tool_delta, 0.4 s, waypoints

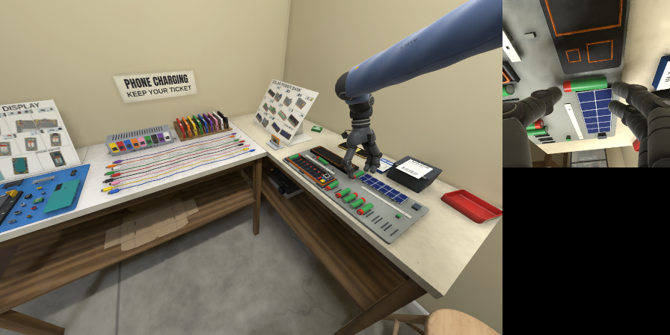R 446 429 550, 18 93 -33, 95 -7 32, 70, tips 0 -47 177, 15 46 179, -15 45 178. Camera 475, 0 60 80, 100 0 0

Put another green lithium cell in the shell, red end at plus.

R503499507500500500499t500502500i500498500m500498500
